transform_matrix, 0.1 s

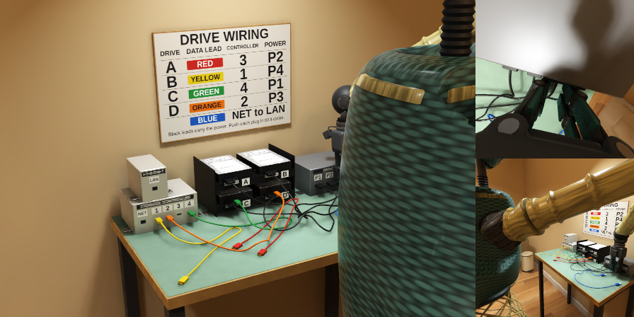R 692 -390 49, -7 1 -100, -10 -100 0, 23. Base. Camera -493 692 619, 82 -49 -30, -52 -85 -3
matrix: 0.993 -0.099 -0.066 0.692 -0.098 -0.995 0.010 -0.390 -0.067 -0.003 -0.998 0.049; gripper: 0.023
base: 0.000 0.000 0.000

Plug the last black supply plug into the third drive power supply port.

matrix: 0.993 -0.099 -0.058 0.693 -0.098 -0.995 0.011 -0.389 -0.059 -0.005 -0.998 0.049; gripper: 0.038
